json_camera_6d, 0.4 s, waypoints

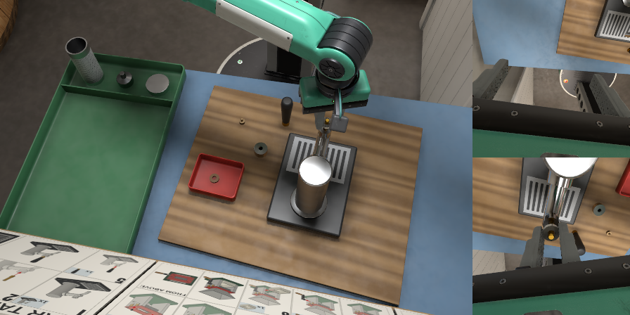R 172 -69 873, 6 45 89, -99 13 1, 20. L 424 -139 672, 6 44 90, -95 -25 19, 110. Camera 1785, -6 -44 -89
{"right": {"position": [0.172, -0.069, 0.873], "rotation": [0.112, 0.886, -0.450, -0.992, 0.129, 0.007], "gripper": 0.020}, "left": {"position": [0.424, -0.139, 0.672], "rotation": [-0.302, 0.864, -0.404, -0.951, -0.245, 0.186], "gripper": 0.110}}

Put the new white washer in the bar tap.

{"right": {"position": [0.173, -0.064, 0.882], "rotation": [0.113, 0.886, -0.450, -0.992, 0.130, 0.007], "gripper": 0.017}, "left": {"position": [0.424, -0.139, 0.672], "rotation": [-0.302, 0.863, -0.404, -0.951, -0.245, 0.187], "gripper": 0.110}}
